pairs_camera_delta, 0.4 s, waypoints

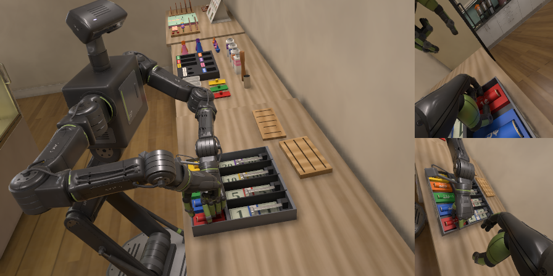R -13 178 954, 13 84 53, 73 -44 53, 59, tips 15 10 124, 24 84 125, 7 84 126, -10 40 66, -21 39 59. L 8 254 1131, 10 92 38, -4 -38 92, 12, tips 18 -27 108, 17 -64 108, 6 -45 63, -10 -42 56, -22 -42 51. Base. Camera 847, -12 -84 -53

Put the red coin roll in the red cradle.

R: position x=+0 y=+0 z=+0 grip=-1 thumb thumb_x=+0 thumb_y=+0 thumb_z=+0 index index_x=+0 index_y=+0 index_z=+0 middle middle_x=+0 middle_y=+0 middle_z=+0 ring ring_x=+0 ring_y=+0 ring_z=+0 little little_x=+0 little_y=+0 little_z=+0 | L: position x=+0 y=-4 z=-2 rotation rx=+0.1 ry=+0.0 rz=+0.0 grip=+2 thumb thumb_x=+0 thumb_y=+0 thumb_z=-1 index index_x=-1 index_y=-4 index_z=-1 middle middle_x=+0 middle_y=+1 middle_z=+2 ring ring_x=+0 ring_y=+1 ring_z=+3 little little_x=+0 little_y=+1 little_z=+2 | base forward=+0 left=+0 turn_left=+0.0
